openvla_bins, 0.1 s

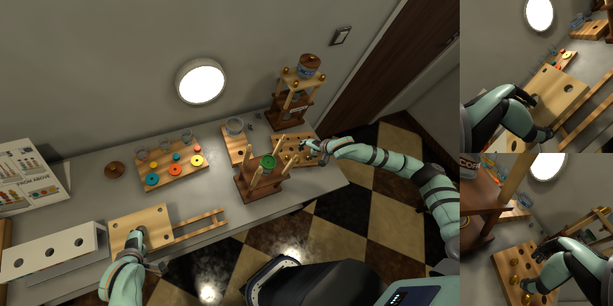R 334 2 951, -6 50 86, -50 -76 41, 39, tips 12 13 104, 20 65 105, 5 66 105. L -262 277 655, -7 49 87, 36 83 -43, 28, tips 12 -10 104, 12 -64 105, 6 -37 53. Base. Camera 965, 7 -49 -87

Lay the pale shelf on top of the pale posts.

128 128 128 128 128 128 126 128 128 128 128 128 128 128 128 128 136 117 116 128 128 128 41 128 128 128 128 128 128 128 128 128 128 128 128
